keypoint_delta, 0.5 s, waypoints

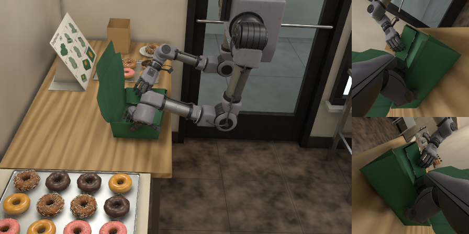R -109 1025 1664, -47 88 -9, -8 -14 -99, 29, tips 15 29 123, 23 72 125, 5 73 124, -13 70 122, -33 71 110. L -135 1022 1383, -44 88 18, -11 15 -98, 25, tips 15 -30 123, 23 -72 125, 5 -68 125, -13 -68 122, -33 -69 109. Base. Camera 1922, 3 57 82, 100 -5 0

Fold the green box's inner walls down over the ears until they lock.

R464477519572527487565509454t500487501i500505500m500504501r500507500l498507500 L485489500528514495529507514t500509501i500500500m500497501r500496500l499496500 B500500500
